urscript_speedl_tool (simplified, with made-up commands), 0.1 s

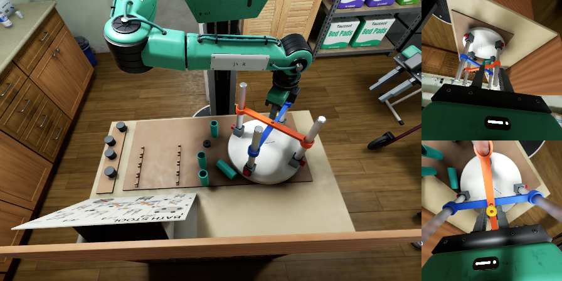R 180 515 434, 0 100 1, 55 -1 84, 23. L 469 452 442, -62 77 -14, 21 0 -98, 32. Base. Camera 766, -5 84 54, 100 5 0

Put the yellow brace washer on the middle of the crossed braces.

right: speedl(in_tool([-0.014, -0.001, 0.056, 0.08, -0.02, 0.00]), a=5)
right: rq_move(211)
left: speedl(in_tool([0.000, 0.000, 0.000, 0.00, 0.00, 0.00]), a=5)
left: rq_move(180)
set_base([0.000, 0.000, 0.00])
